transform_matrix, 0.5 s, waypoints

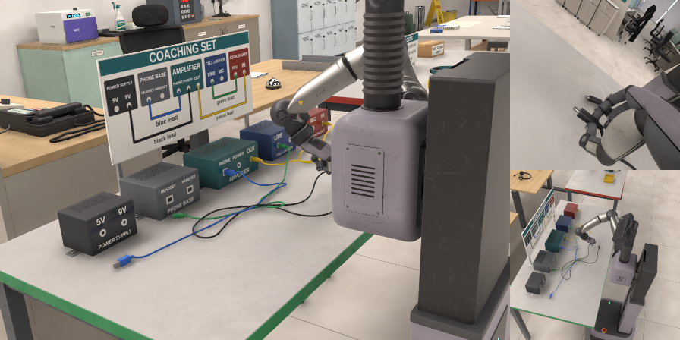R 338 -353 36, -1 -26 -97, -100 3 0, 0, tips 15 30 89, 16 47 90, 5 34 53, -8 34 52. Base. Camera -312 862 546, 56 -76 -34, -82 -57 -6
matrix: -0.025 -1.000 -0.005 0.338 -0.965 0.025 -0.259 -0.353 0.259 -0.001 -0.966 0.036; gripper: 0.000; thumb: 0.015 0.030 0.089; index: 0.016 0.047 0.090; middle: 0.005 0.034 0.053; ring: -0.008 0.034 0.052
base: 0.000 0.000 0.000

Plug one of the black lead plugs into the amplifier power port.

matrix: 0.612 -0.773 0.167 0.413 -0.747 -0.634 -0.198 -0.323 0.259 -0.004 -0.966 0.053; thumb: 0.020 0.055 0.069; index: 0.022 0.023 0.068
